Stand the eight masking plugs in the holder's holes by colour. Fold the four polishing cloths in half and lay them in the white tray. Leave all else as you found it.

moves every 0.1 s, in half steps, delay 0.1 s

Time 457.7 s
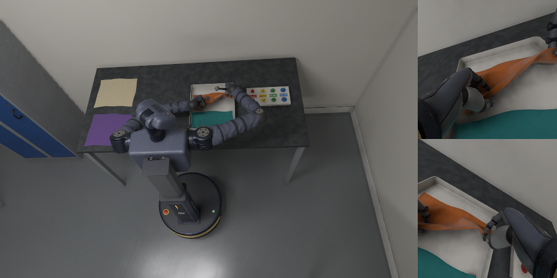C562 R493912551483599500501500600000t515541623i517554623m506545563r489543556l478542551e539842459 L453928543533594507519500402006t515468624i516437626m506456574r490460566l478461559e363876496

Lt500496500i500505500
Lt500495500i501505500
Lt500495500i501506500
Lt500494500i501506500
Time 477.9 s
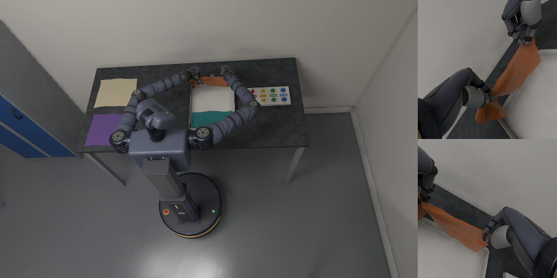C562 R488894578484596523501477597000t515541623i517554623m506545563r489543556l478542551e531842472 L445894579501597525455522414000t516462625i516447626m506455563r490457556l478458551e362846507

hold
hold
hold
hold
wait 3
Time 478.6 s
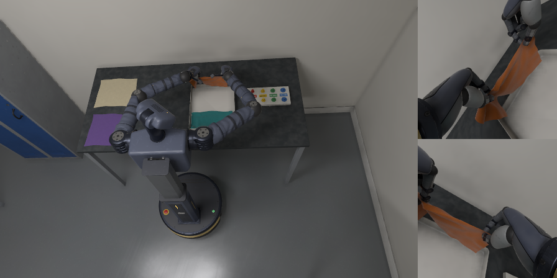C562 R488894578484596523501477597000t515541623i517554623m506545563r489543556l478542551e531842472 L445894579501597525455522414000t516462625i516447626m506455563r490457556l478458551e362846507

R500504497 L500504497
R498512496 L499512494
R499518492 L499518492
R497520487 L500522487
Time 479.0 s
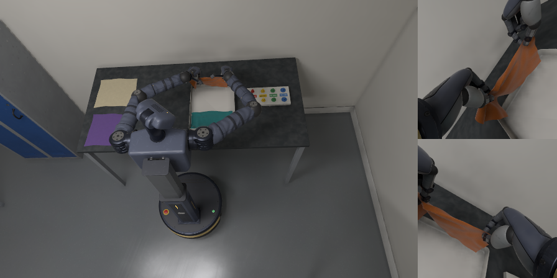C562 R488897577484596523501477597000t515541623i517554623m506545563r489543556l478542551e531843471 L445897578501597525455522414000t516462625i516447626m506455563r490457556l478458551e362847506

R500520484 L500522484
R502522481 L501520480
R505520475 L503520474
R505518468e514498480 L505520468e493506499
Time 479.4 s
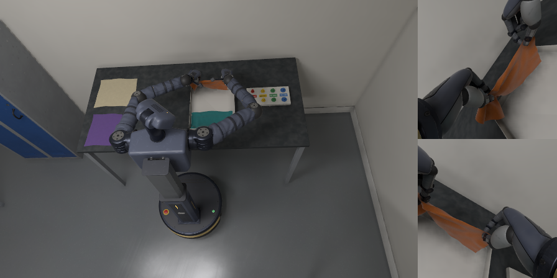C562 R488901574484596523501477597000t515541623i517554623m506545563r489543556l478542551e533844469 L445901574501597525455523414000t516462625i516447626m506455563r490457556l478458551e360851506

R508518465 L508520465
R508518465 L508518465
R508522465 L508522465e497526495
R507524467 L508524465e499538492
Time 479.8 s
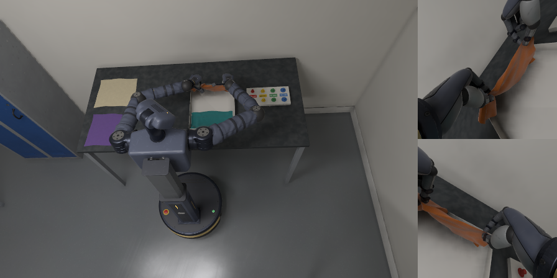C562 R490906566484596523501477597000t515541623i517554623m506545563r489543556l478542551e536845463 L447906566501597525455523414000t516462625i516447626m506455563r490457556l478458551e359854505

R505526468 L507526467500498500500
R507526467 L505528468500496500500
R507528467 L507528467
R508528468 L508526465500498500500
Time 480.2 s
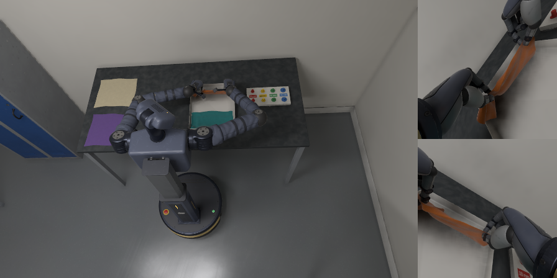C562 R492911559484596523501477597000t515541623i517554623m506545563r489543556l478542551e539846458 L448911560501597525456523413000t516462625i516447626m506455563r490457556l478458551e359860504

R505524468 L508526465
R505522468 L508522468500496500500
R505522465 L506520464
R506520464 L506518461500496500500e504534485
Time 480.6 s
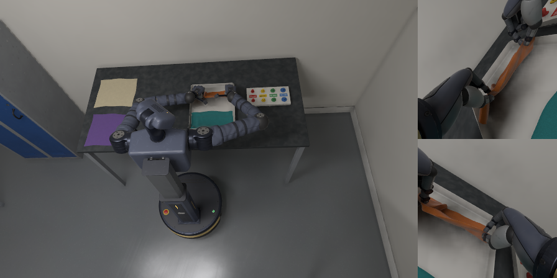C562 R493916552484596523501477597000t515541623i517554623m506545563r489543556l478542551e540847452 L450916552500597525458523412000t516462625i516447626m506455563r490457556l478458551e360864502

R506518464 L505516463500496500500e506536484
R505516465 L507514467500496500500
R504516473 L505514475500496500500
R504516480 L504516483500496500500
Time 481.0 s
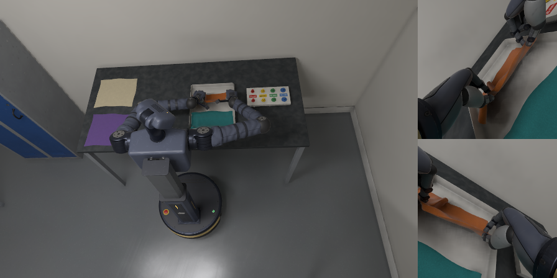C562 R495920545484596523501477597000t515541623i517554623m506545563r489543556l478542551e542847447 L451920545500597525461523411000t516462625i516447626m506455563r490457556l478458551e362870499

R502516488 L501516493500496500500
R501516496 L500516497499496502500
R500516500 L498516499
R498516499 L500514500500498500500
